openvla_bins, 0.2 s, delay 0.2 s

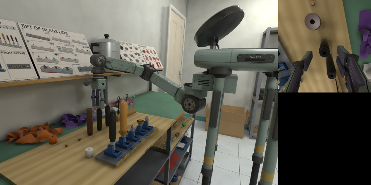R -229 67 956, -3 98 19, -69 -16 71, 56. Base. Camera 427, 3 -98 -19

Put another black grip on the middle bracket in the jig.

128 145 131 128 128 128 119 128 128 128
